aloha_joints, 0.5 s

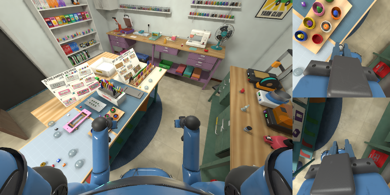R joints 4 -8 135 2 -103 -3, 432 -233 967, 41 0 -91, 0 -100 0, 25. L joints 4 -9 136 1 -103 -3, 425 234 966, 41 0 -91, 0 -100 0, 15. Torso joints 707. Base. Head 0 49. Camera 107 1 1630, 66 0 -75, 0 -100 0
[0.067, -0.157, 2.377, 0.025, -1.799, -0.058, 0.16, 0.067, -0.140, 2.363, 0.028, -1.797, -0.061, 0.26, 0.707, 0.000, 0.000, 0.000, -0.002, 0.849]

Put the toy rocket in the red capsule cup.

[0.128, -0.161, 2.355, 0.022, -1.772, -0.050, 0.14, 0.065, -0.142, 2.365, 0.026, -1.797, -0.059, 0.26, 0.707, 0.000, 0.000, 0.000, -0.005, 0.849]
